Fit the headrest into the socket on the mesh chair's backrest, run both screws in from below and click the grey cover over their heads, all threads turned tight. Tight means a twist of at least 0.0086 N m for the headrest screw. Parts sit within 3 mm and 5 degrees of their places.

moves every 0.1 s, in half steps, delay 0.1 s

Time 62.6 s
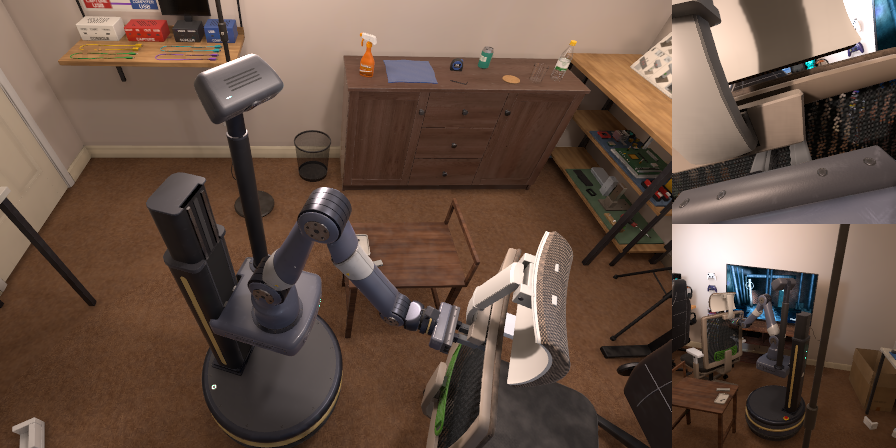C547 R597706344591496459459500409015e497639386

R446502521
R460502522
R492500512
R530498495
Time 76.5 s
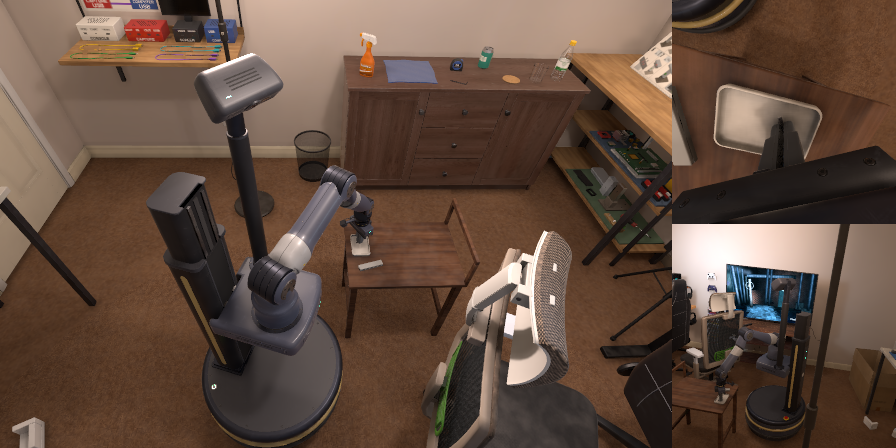C547 R537818515500600500446500584004e508692471

R499502499500506500500
R499502499500502500500
R499500499500502500519
hold
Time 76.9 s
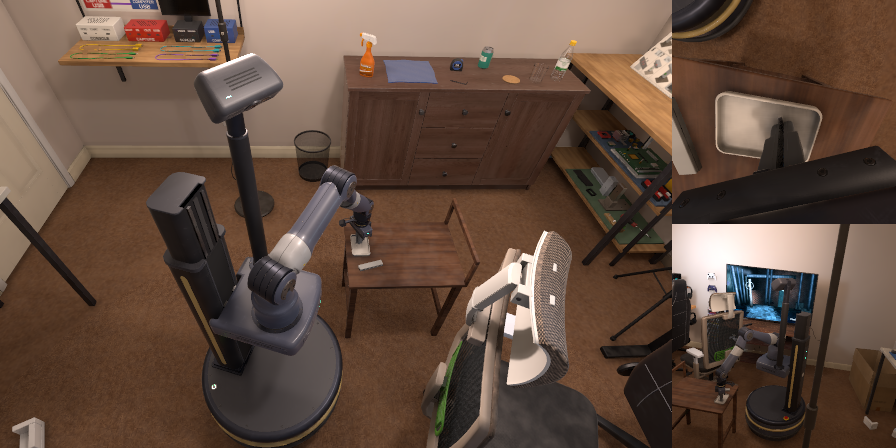C547 R536818515500600500451500587004e508692471

hold
hold
hold
hold
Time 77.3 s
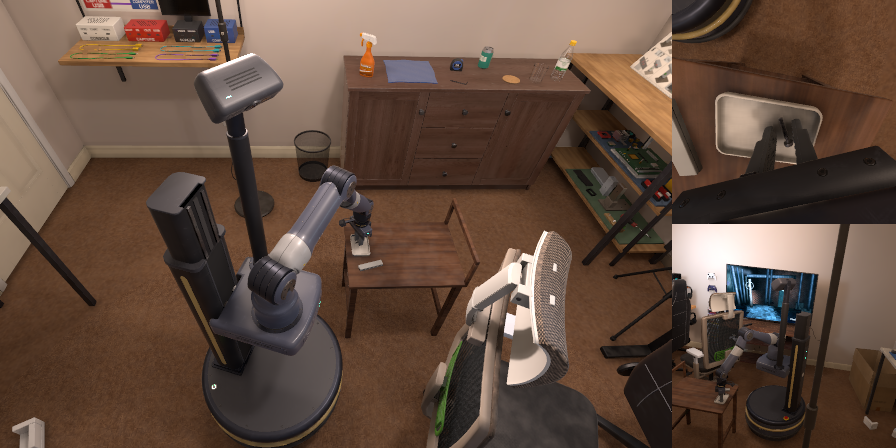C547 R536819514500600500451500587023e508692471

R511496506500498500500
R522496513
R523498511
R519500510
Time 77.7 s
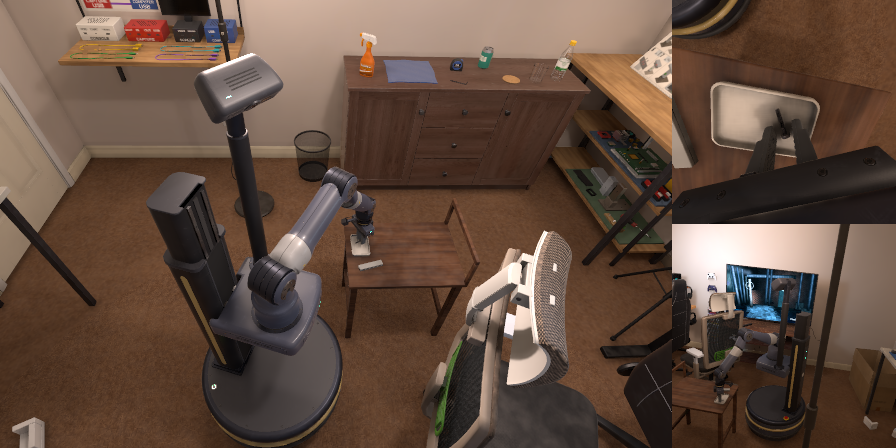C547 R539818516500600500450500587023e509694471

R511498506
R504500502
hold
hold
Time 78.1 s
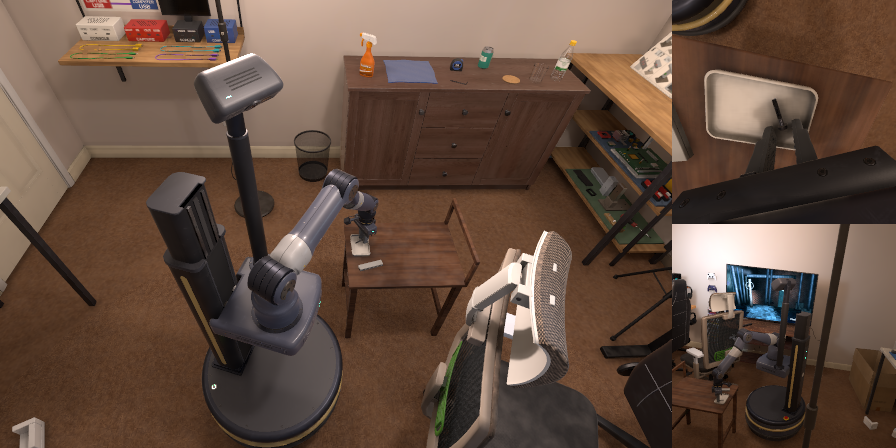C547 R541818517500600500450500587023e510696471

R499498499500500500477
hold
hold
R500498500
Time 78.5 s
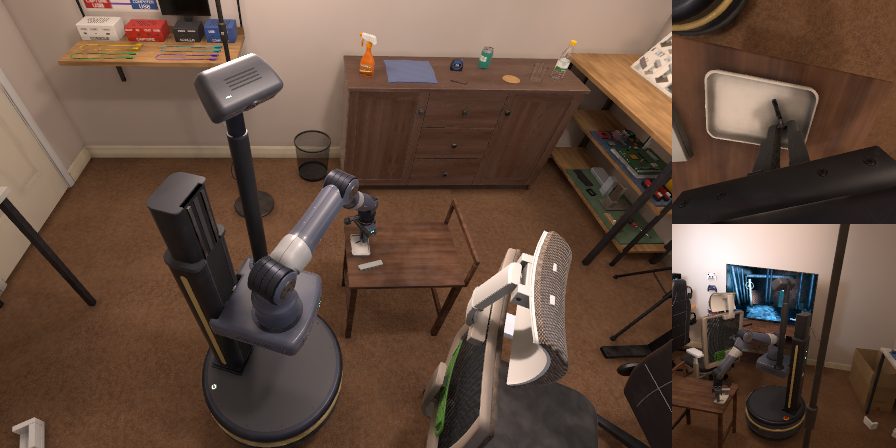C547 R541818517500600500450500587012e510696471

hold
hold
hold
R499462499
R502424496501502499500
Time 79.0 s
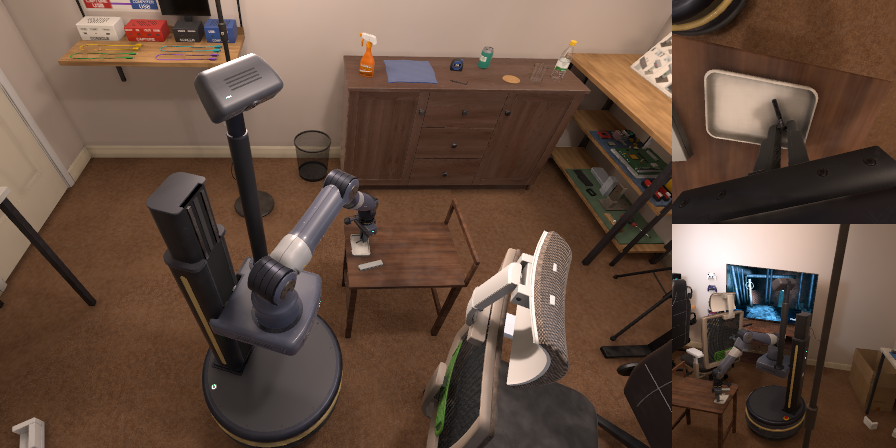C547 R541818517500600500450500587011e510696471

R510400478509512495500
R520400453516526491500
R535422421526546487500
R550450397532564485500
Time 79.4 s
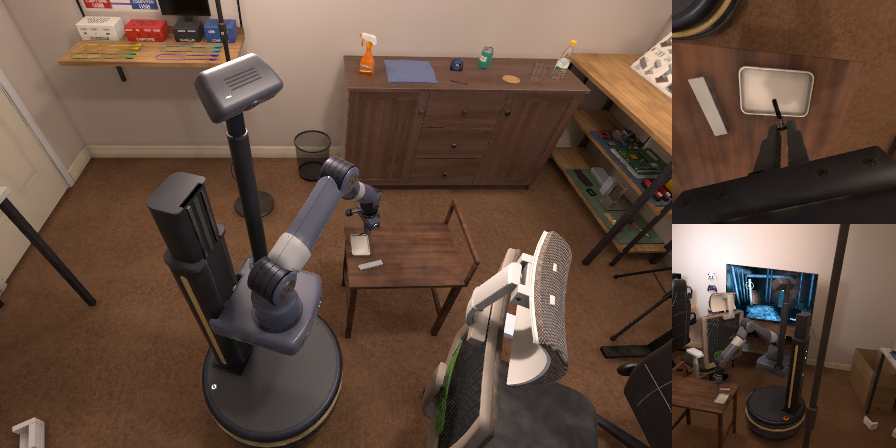C547 R545797511506599509463494593011e508677463

R553464384536572484500
R546468382536572484500
R540466379536574484500
R536462378539574484500
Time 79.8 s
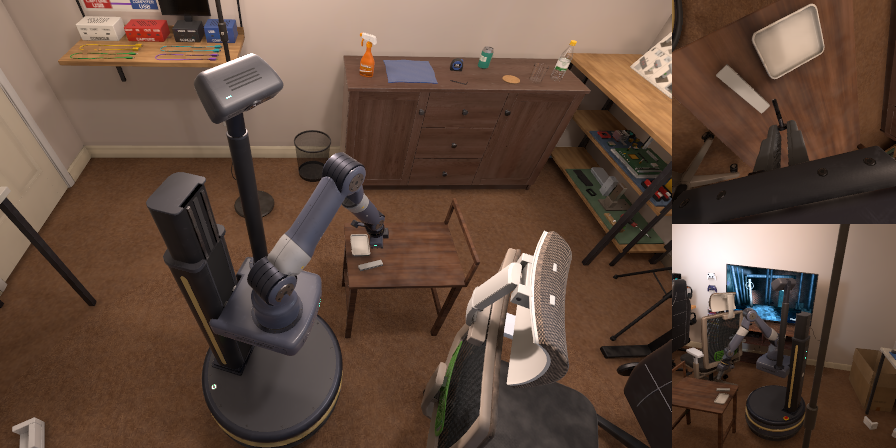C547 R556789485528592527514468594011e510661445

R532456379539570484500
R529450373541568483500
R525446374542570481500
R522442380542568481500
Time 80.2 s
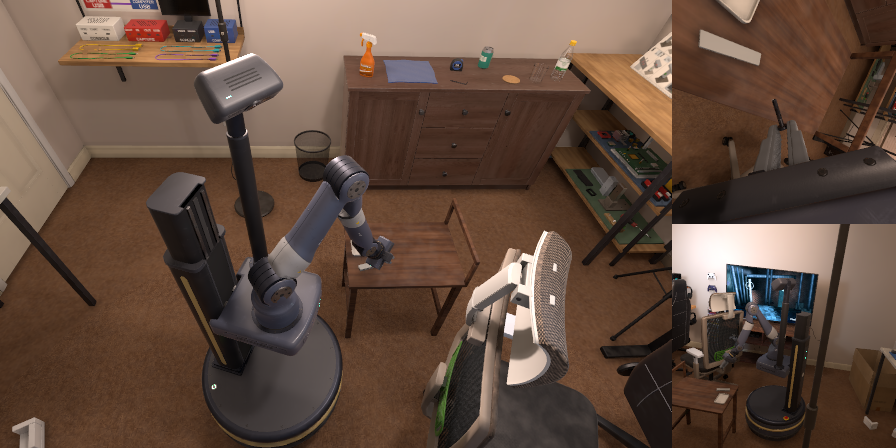C547 R562779459555578531551440561011e510652430

R522434382544566480500
R525430390545564479500
R535426394550562478500
R545426399551558476500
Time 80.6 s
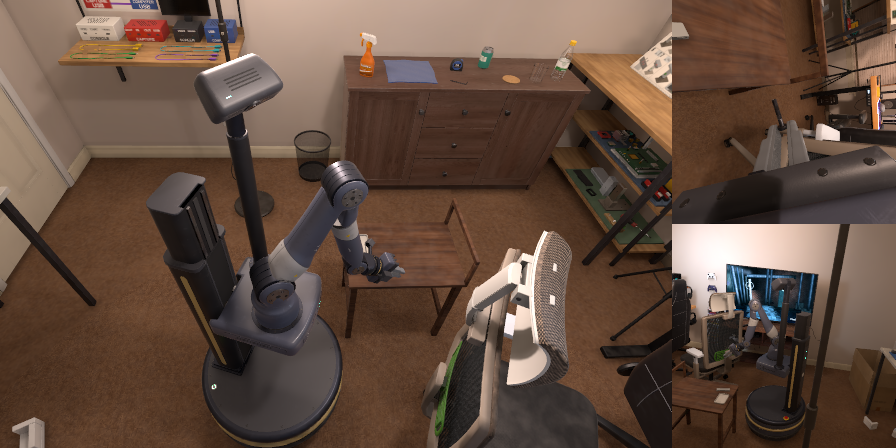C547 R567764434578558521558419508011e509647418

R547424402551556473500
R546424404553554472500
R542424399556550469500
R536426399556546469500
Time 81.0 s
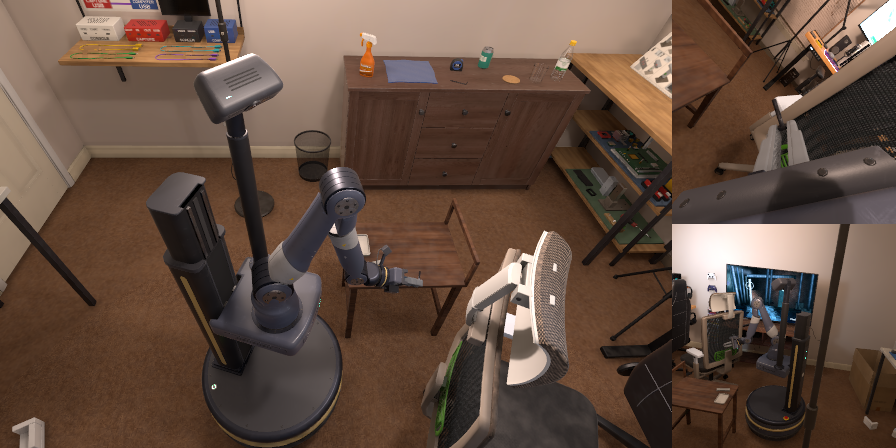C547 R577748412593536504533418454011e507644408

R526426397557544468500
R519430398556542467500
R517430395556538464500
R514434395558534463500
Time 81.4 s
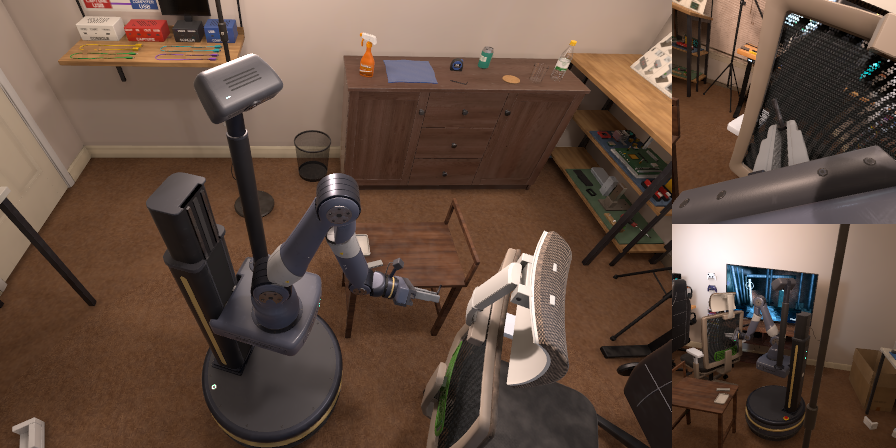C547 R582732390598514483494443418011e504642400

R511438397556530461500
R509446404552528462500
R508456418546522467500
R505468439534514475500
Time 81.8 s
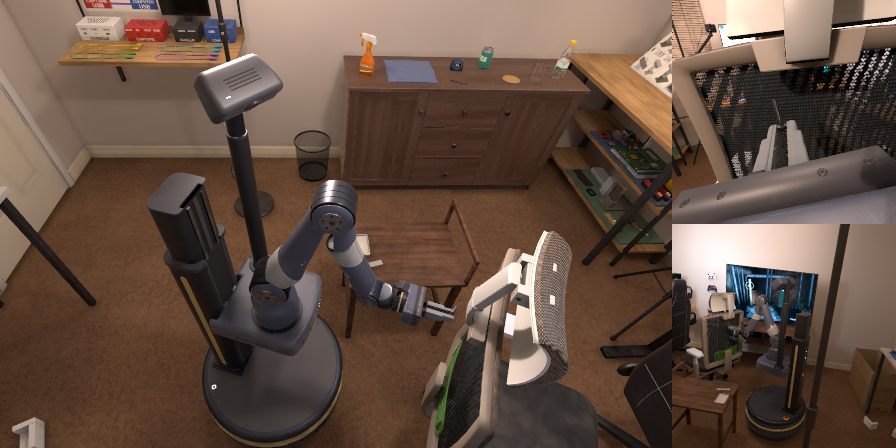C547 R585719368593497464464486408011e502641394

R502480466518508487500
R499492490
hold
R499502501500500500500
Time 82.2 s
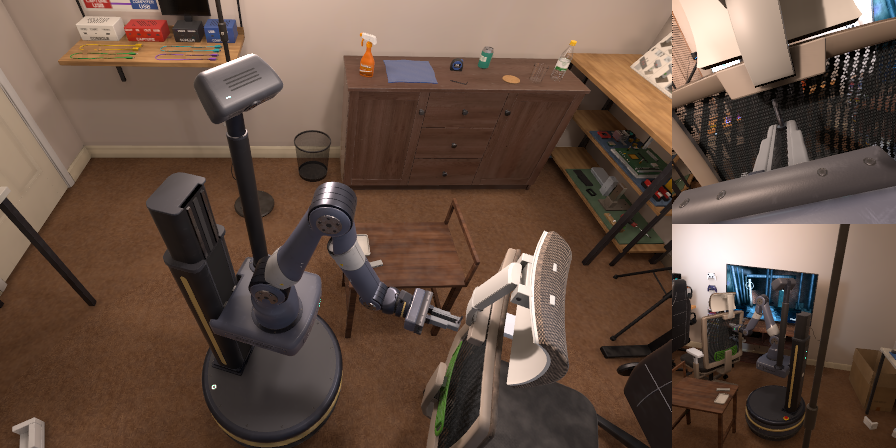C547 R585716362591494458458500409011e501641392

R500500500
hold
R513498502
R528498507
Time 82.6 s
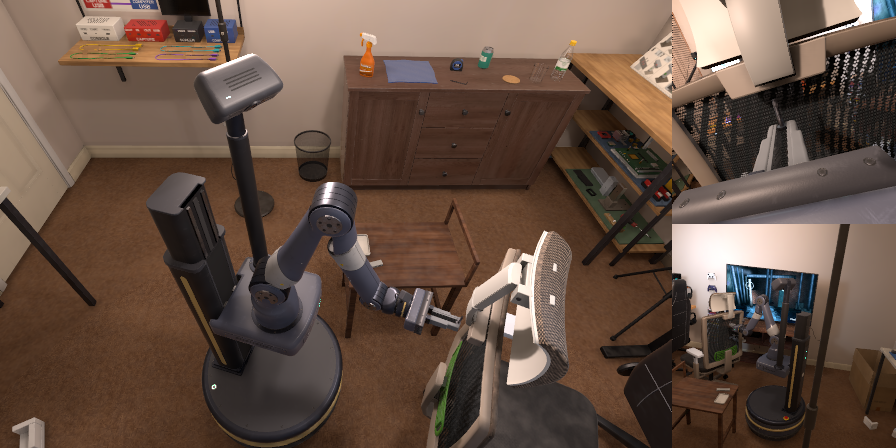C547 R586716362591494458458500409011e501641392

R540496512500500497500
R544494514
R542492511
R534490508
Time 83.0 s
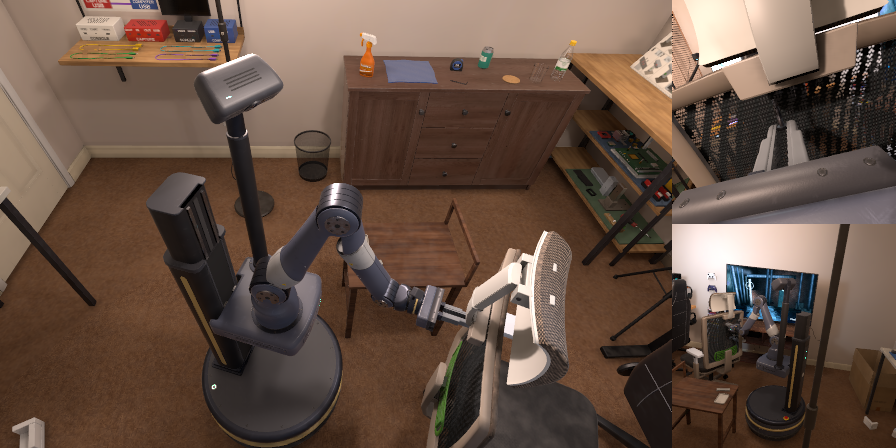C547 R595715364591493458458500409011e505643393

R517492504
R503492500
R499492499
R499494499
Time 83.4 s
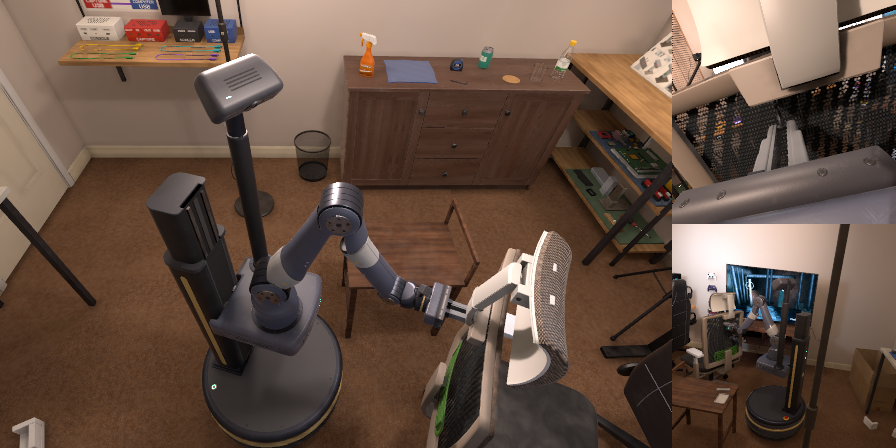C547 R599713365591493458458500409011e506643394

R497494500
hold
hold
R499498499
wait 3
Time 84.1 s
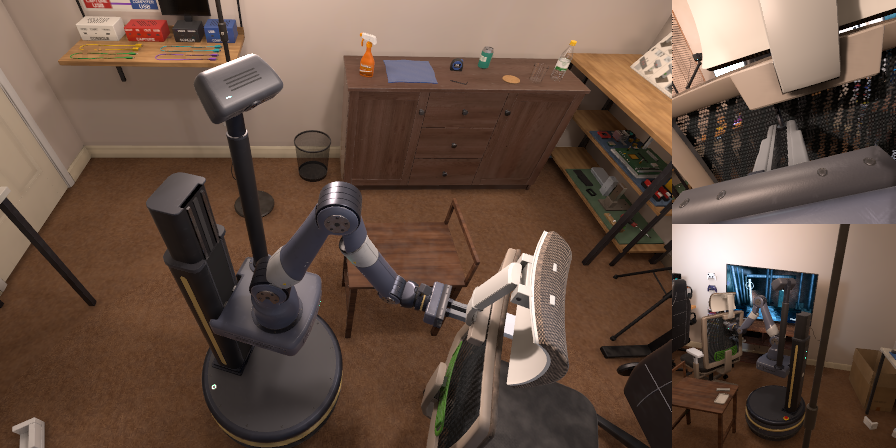C547 R598713365591493458458500409011e505642394

hold
hold
R497500500
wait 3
R499496499
hold
R497496500
hold
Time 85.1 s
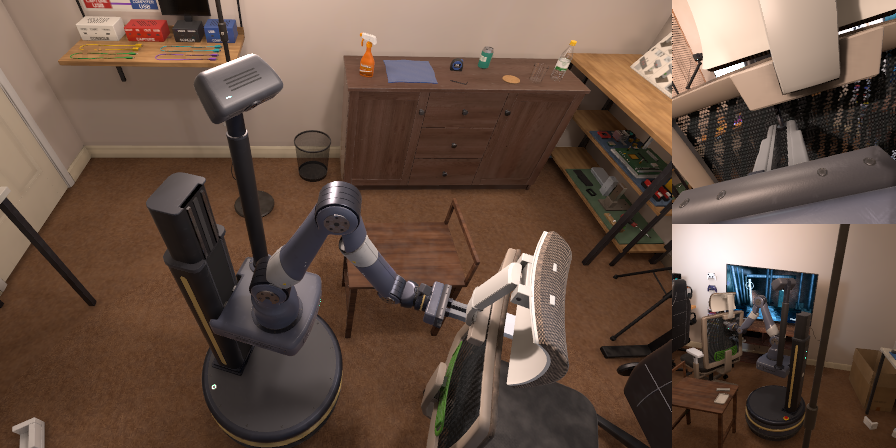C547 R598712365591493459458500409011e504642394

hold
hold
R499494499500508500500
R499488499500516500500
R499482499500524500500
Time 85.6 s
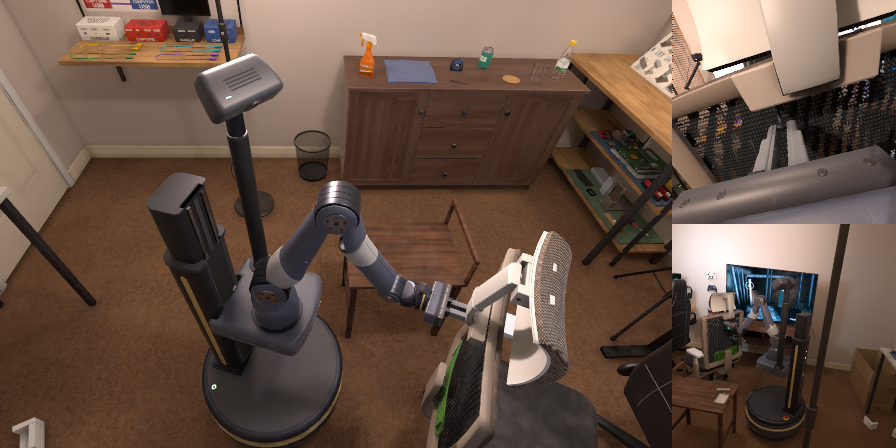C547 R598712365590493456456500410011e504642395

R497480497500530500500
R497482497500532500500
R497484497500532500500
R497488497500524500500
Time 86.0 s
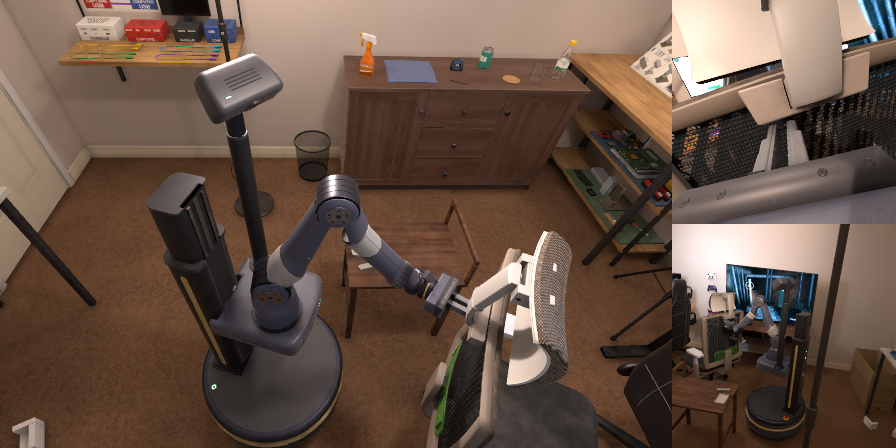C547 R598708365579493439439500421011e504642400

R497490500500516500500
R497492500500508500500
R499494499
hold
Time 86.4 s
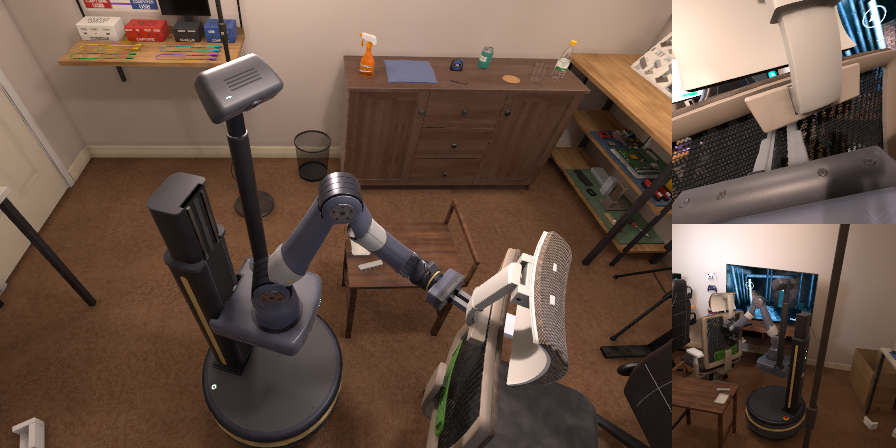C547 R598706365570493429429500430011e505643402

hold
hold
R499498499
R499496499
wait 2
R499498499499484499500
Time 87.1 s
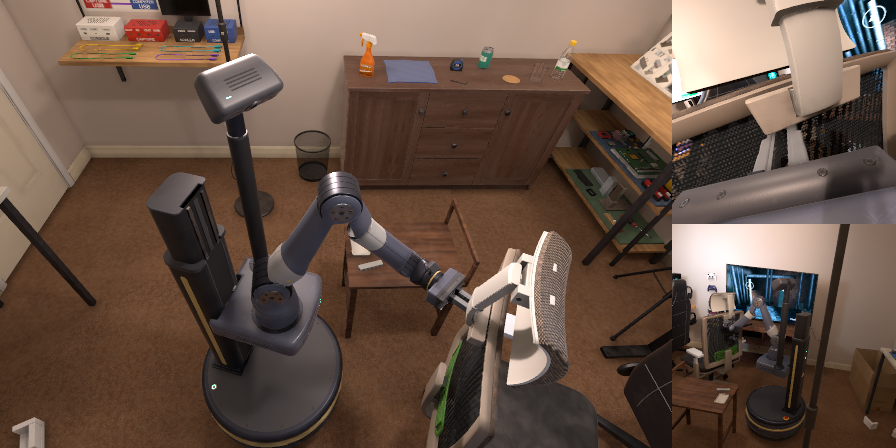C547 R598706365570493429429500430011e505642402

R500498500499466499500
R500498500500454500500
R500498500501448499500
R499498501501444499500
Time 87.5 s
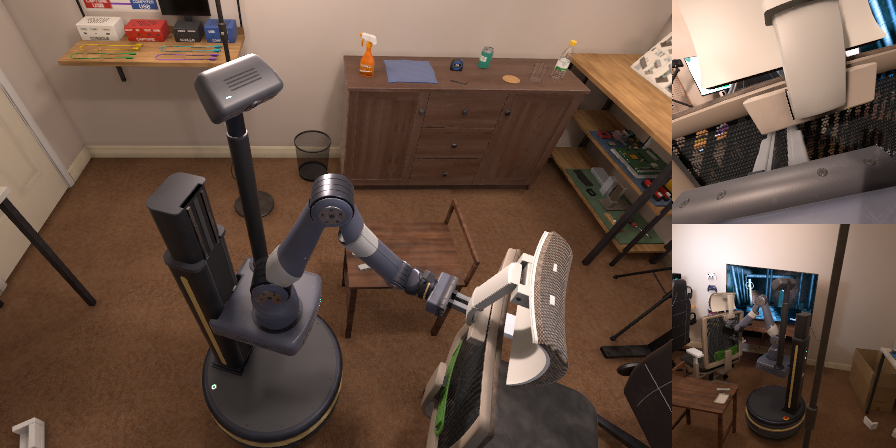C547 R598706365587493451451500413011e501640398

R499500501501446499500
R497500500501452499500
R497502500500462500500
R497504500501480501500
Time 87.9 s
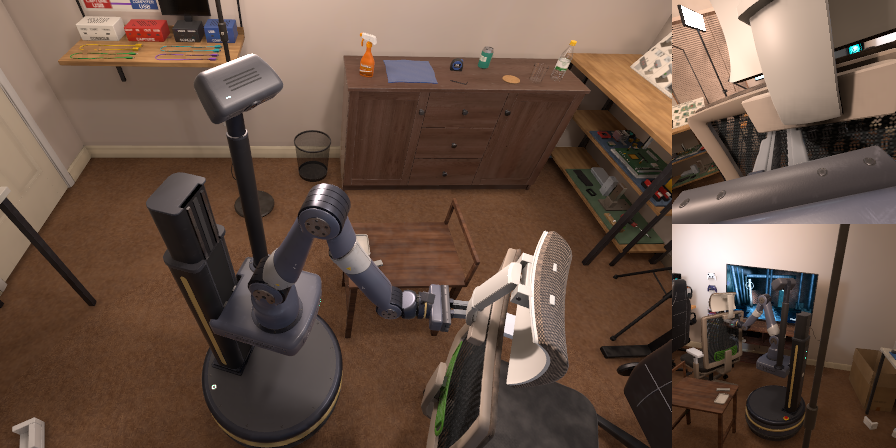C547 R599706366599493488488501401011e497639388

R497508500501494502500
hold
R497510500
R497510500501500502500
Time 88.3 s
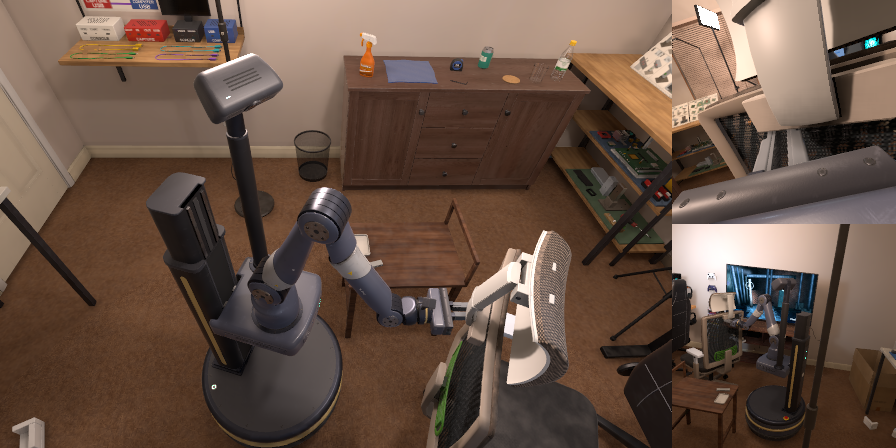C547 R598706366599492494494501400011e497639385

hold
hold
R497506500
R497504500501500504510
R497502500500500503504
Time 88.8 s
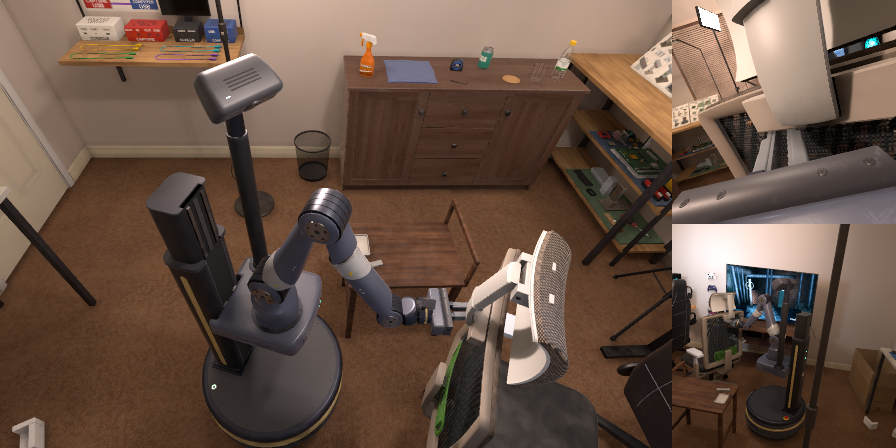C547 R598706366599492494494501400011e497639385

R497502500500502500500
R497500500499514499500
R496500498497526497500
R497498500497532497500
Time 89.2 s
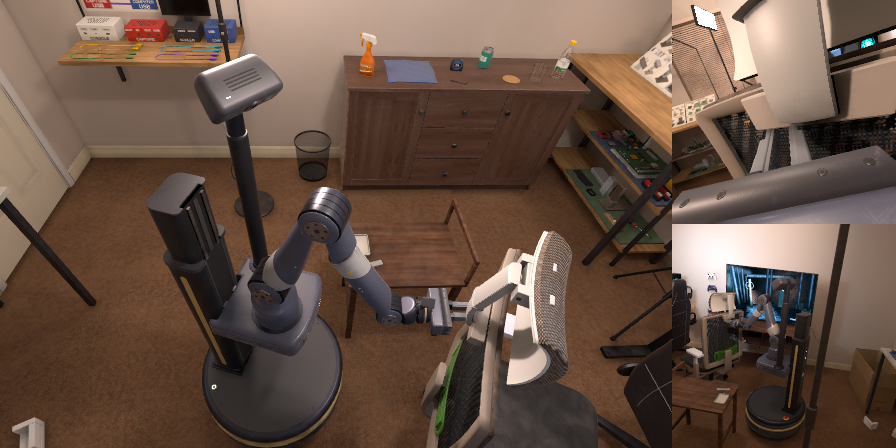C547 R598706365599492490490501401015e497639386

R499498499500532500500
R500500500503532503500
R504500499504530507500
R529498488502518506500
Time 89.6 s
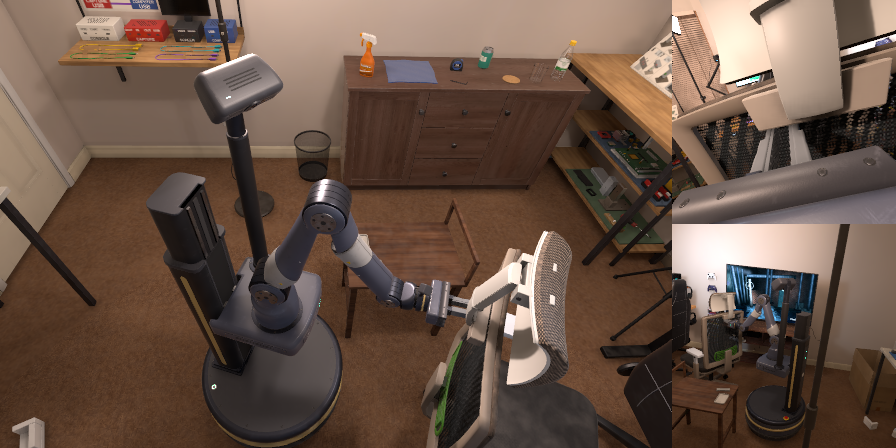C547 R598706366594492466466500406015e498639393

R548496476
R537496475501502501500
R504498486
R466500506
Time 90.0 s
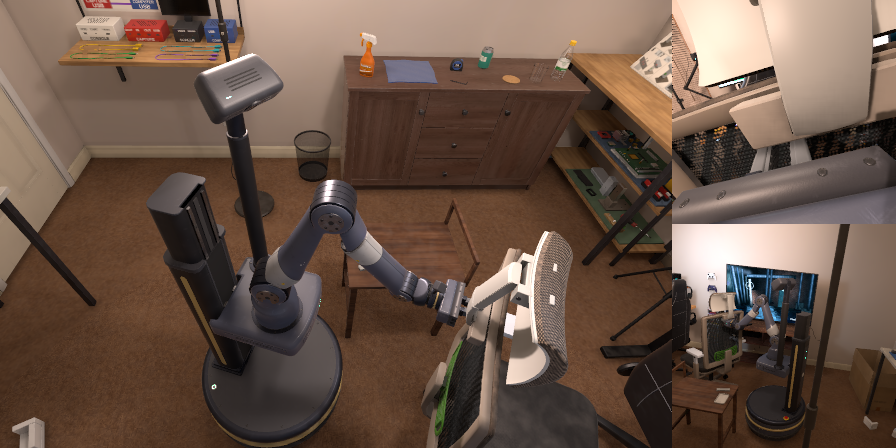C547 R605706362591495458458500409015e502641393

R445502519
R462502520
R494500511
R529498493
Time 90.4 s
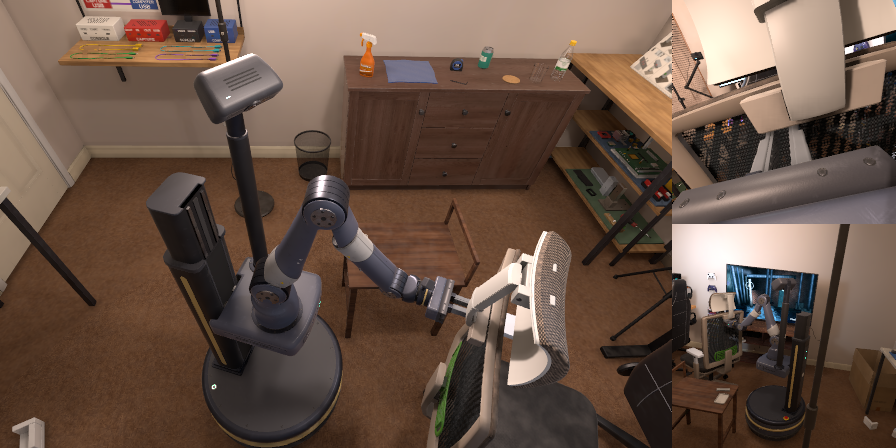C547 R598706365591495458458500409015e498639395

R551496479
R537496478
R505498488
R467500505
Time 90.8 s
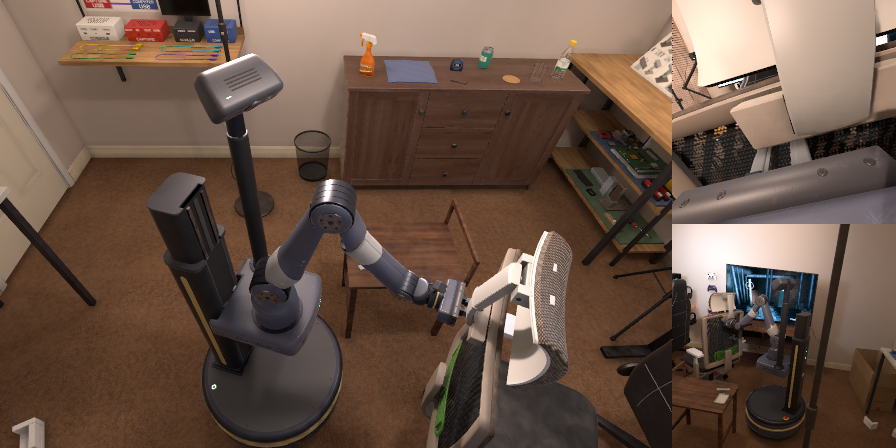C547 R605706362591496458458500409015e502641393

R446502521
R460500522
R494498511
R530496492
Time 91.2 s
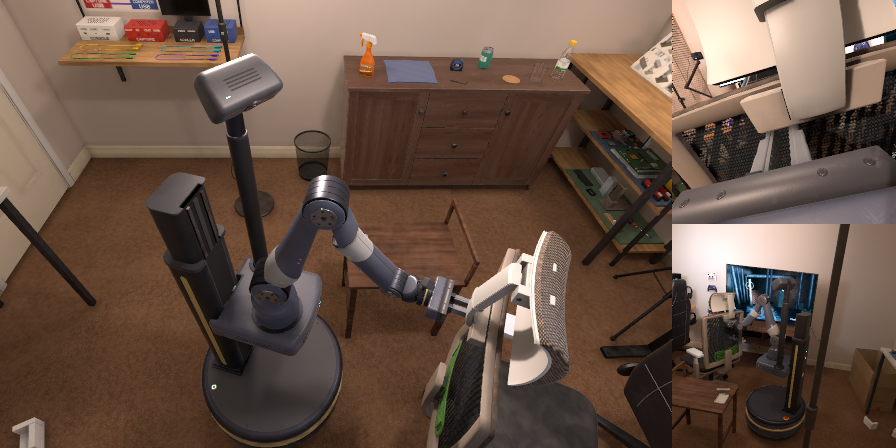C547 R598706365591495458458500409015e497639395

R551496479
R535496480
R502498487
R467500505
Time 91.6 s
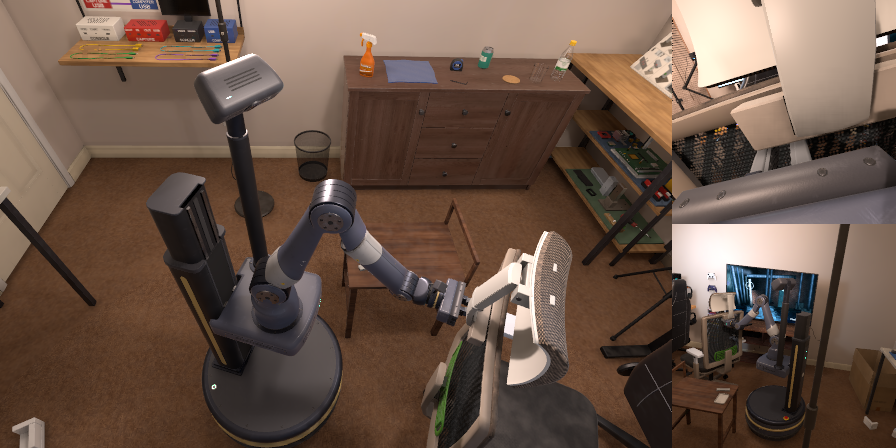C547 R605706362591496458458500409015e501640393

R448502519
R462502520
R492500512
R530498495
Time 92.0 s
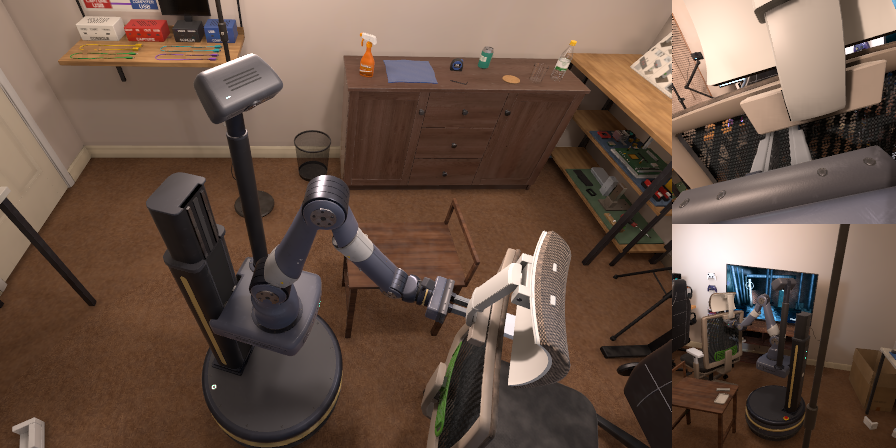C547 R598706365591495458458500409015e497638395

R551496479
R537496478
R504498486
R467500505
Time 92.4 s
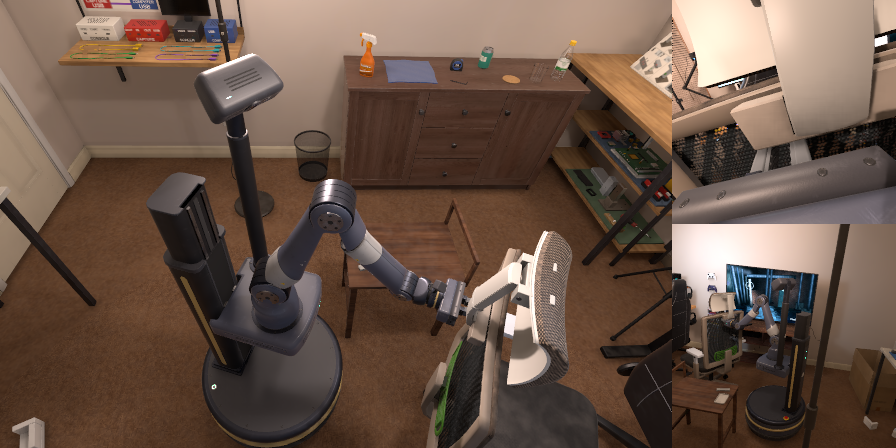C547 R605706362591496458458500409015e501640393

R446502521
R462502520
R495500510
R530496492
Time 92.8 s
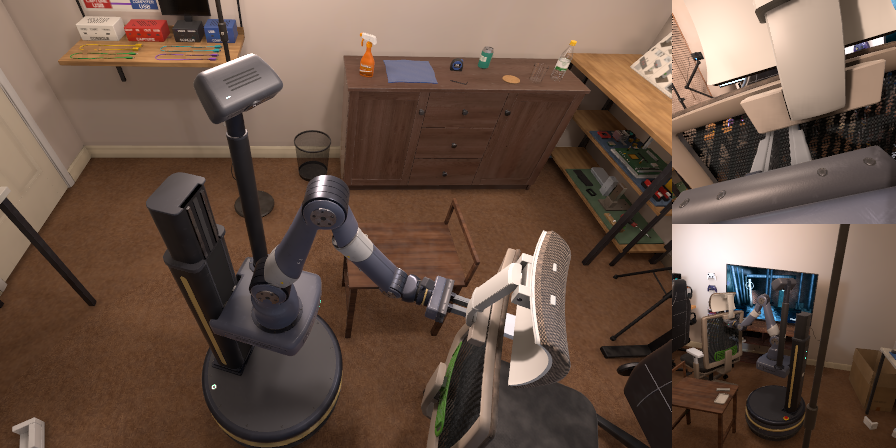C547 R598706365591495458458500409015e497639395

R551494479
R535494477
R504496483
R469500504
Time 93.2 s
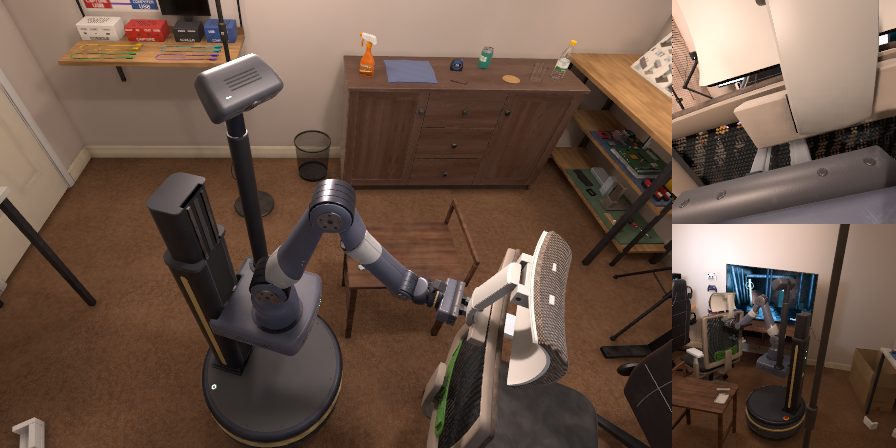C547 R605706362591496458458500409015e501640393

R446502521
R460502522
R493500514
R530498495
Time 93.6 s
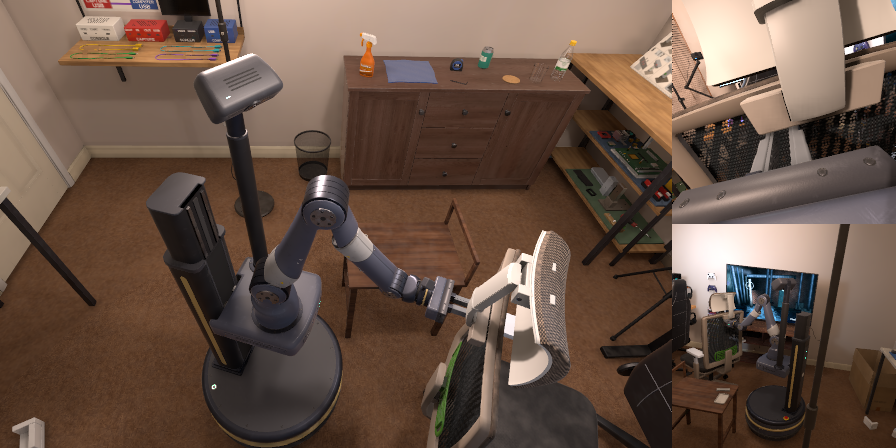C547 R598706365591495458458500409015e497638395

R551496479
R537494475
R505496485
R469500504
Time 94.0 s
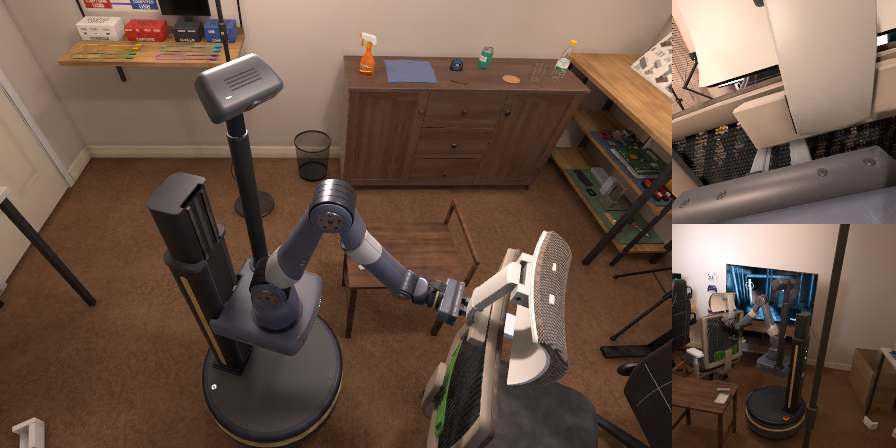C547 R605706362591496458458500409015e501640393

R446504521499502499500
R459502517496512493500
R488500508492526485500
R501500501490540482500
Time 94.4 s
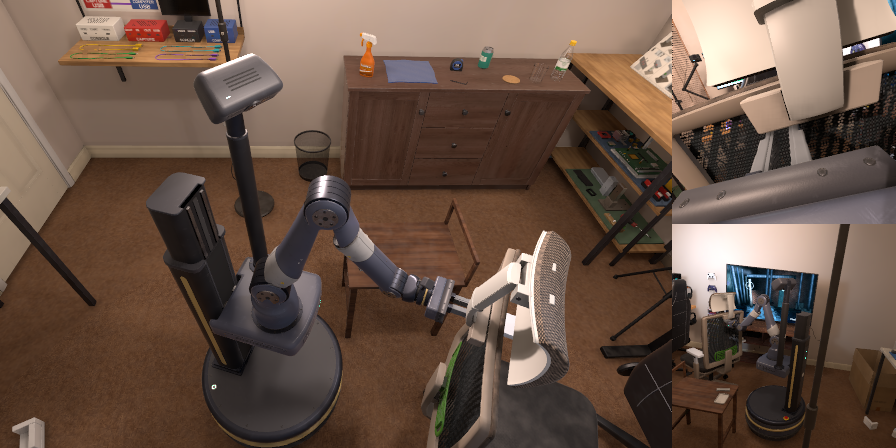C547 R598706364589493455455500411015e499639395

R500500497488546481500
R499498499492530488500
R497500500497512497500
R496498498
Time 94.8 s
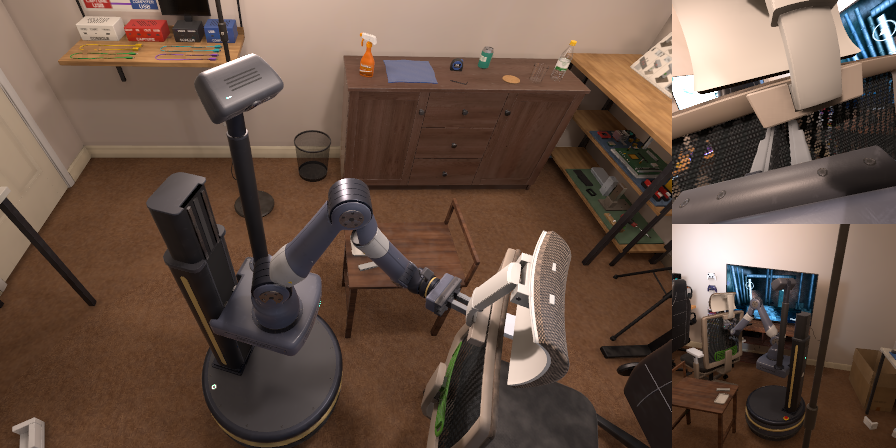C547 R598706365572479434432500427015e511646401

hold
R499498499500502500500
R499498499500522500500
R497496497500542497500
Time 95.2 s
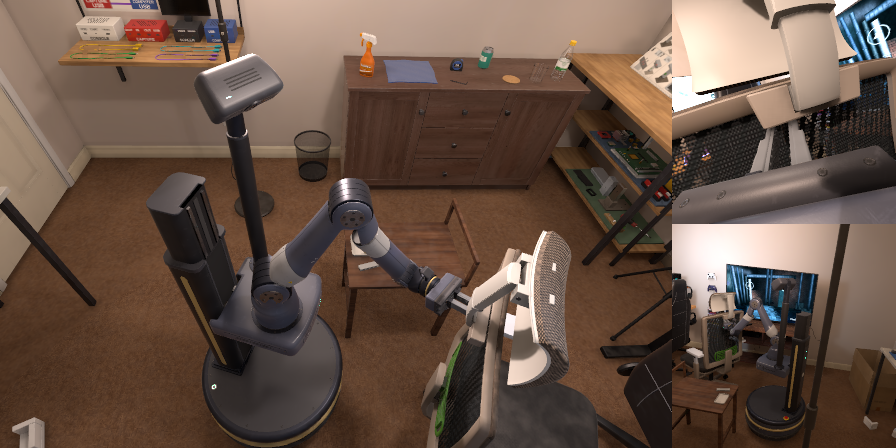C547 R598706365570479432431500428015e512646402

R497498497501552499500
R496498498500550500500
R496496501500530500500
R496494498
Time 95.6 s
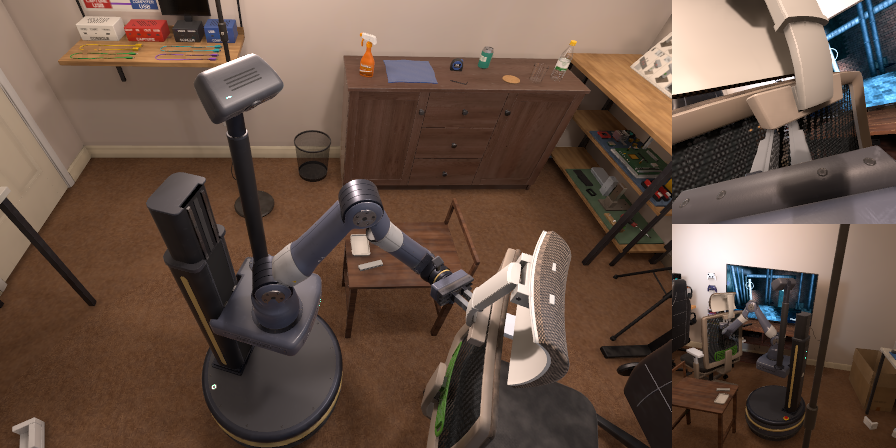C547 R598706364543478412410500456015e519653408

R497494497500502500500
R499496499
hold
hold
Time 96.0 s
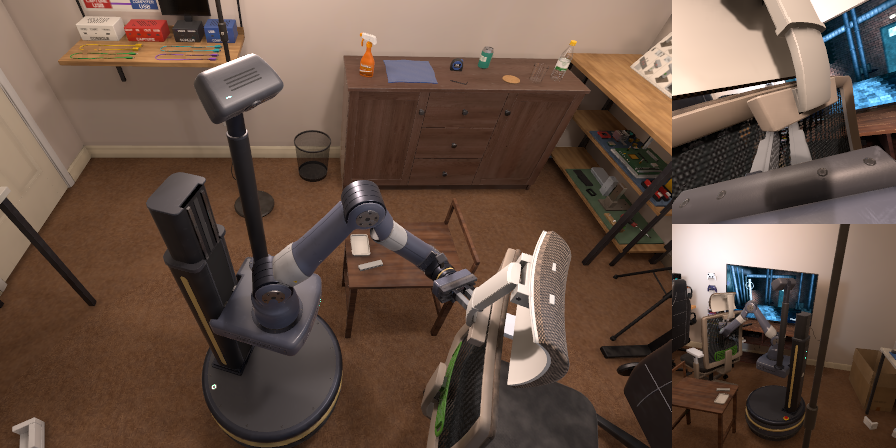C547 R598705364539479410408500460015e520653408

R499496499
R499496496503498500485
hold
hold
hold
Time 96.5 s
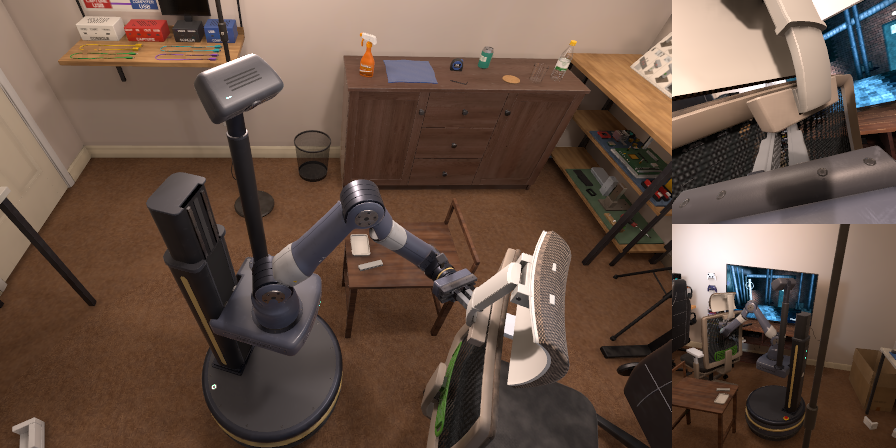C547 R598705364540480410409500460012e519653408

R499496499499496499500
R500496497499474499500
R501496499499452499500
R501494499499442499500
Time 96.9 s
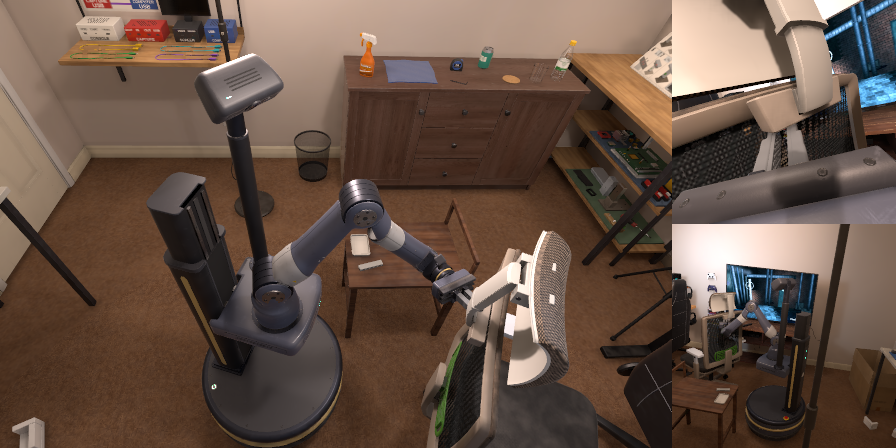C547 R598705364547479414412500452011e517651407

R501494499499440499500
R500494500500442500500
R500494500500440500500
R500494500500440497500
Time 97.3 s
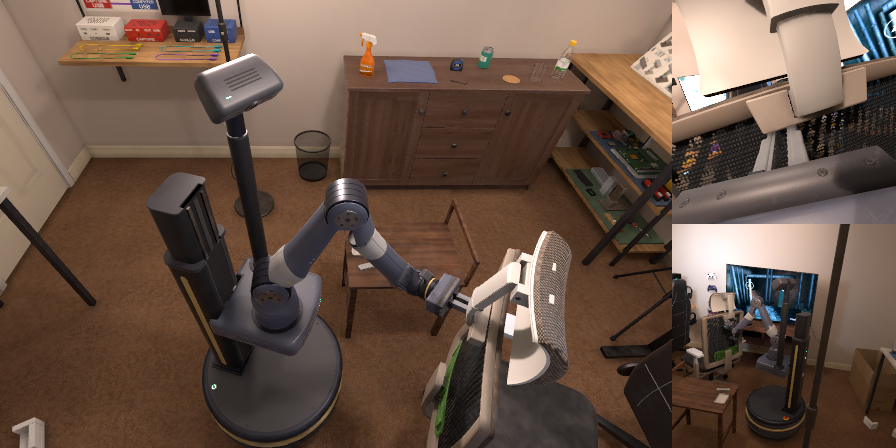C547 R598705365580480443442500419011e508644398

R500494500500442497500
R499494501500440497500
R499496501500444500500
R497496500500466500500
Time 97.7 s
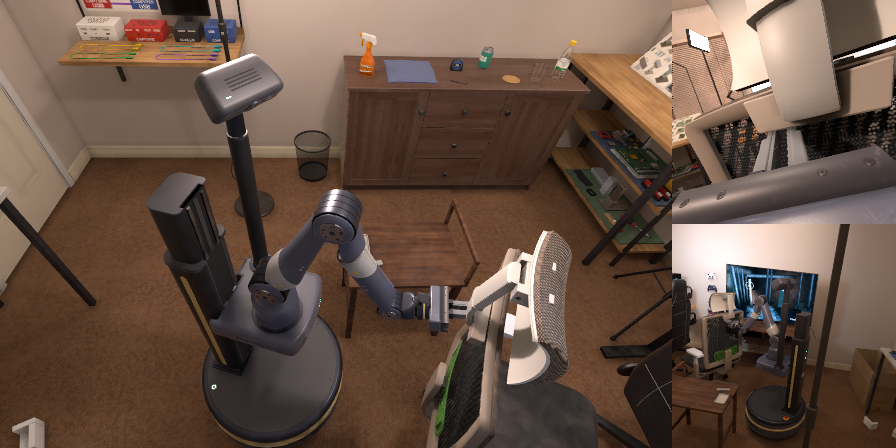C547 R599705365597479485484500401011e503642386

hold
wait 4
R497494500
hold
hold
